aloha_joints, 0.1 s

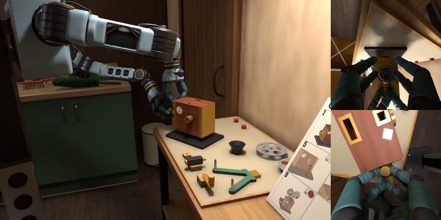R joints 75 24 -87 82 72 -94 -115, 505 -117 144, -2 -17 -98, -99 12 0, 15, tips 17 -17 131, 19 15 131, -19 5 128, -19 -6 128. L joints 41 20 -66 81 73 -41 -128, 494 -88 85, 17 -75 -64, 97 23 0, 36, tips 19 26 131, 19 -26 131, -19 -26 131, -19 27 131. Torso joints 826. Base. Camera -81 -1028 456, 48 82 -31, 85 -52 -5
[0.717, 0.350, -1.150, 1.418, 1.272, -0.723, -2.226, 0.32, 0.019, 0.026, 0.131, 0.019, -0.026, 0.131, -0.019, -0.026, 0.131, -0.019, 0.027, 0.131, 1.301, 0.415, -1.514, 1.428, 1.258, -1.642, -2.006, 0.13, 0.017, -0.017, 0.131, 0.019, 0.015, 0.131, -0.019, 0.005, 0.128, -0.019, -0.006, 0.128, 0.826, 0.000, 0.000, 0.000]

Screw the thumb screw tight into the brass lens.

[0.716, 0.351, -1.151, 1.420, 1.269, -0.723, -2.222, 0.32, 0.019, 0.026, 0.131, 0.019, -0.026, 0.131, -0.019, -0.025, 0.131, -0.019, 0.027, 0.131, 1.319, 0.464, -1.555, 1.542, 1.233, -1.602, -2.272, 0.01, 0.018, -0.007, 0.128, 0.018, 0.005, 0.127, -0.019, 0.003, 0.127, -0.019, -0.003, 0.127, 0.826, 0.000, 0.000, 0.000]
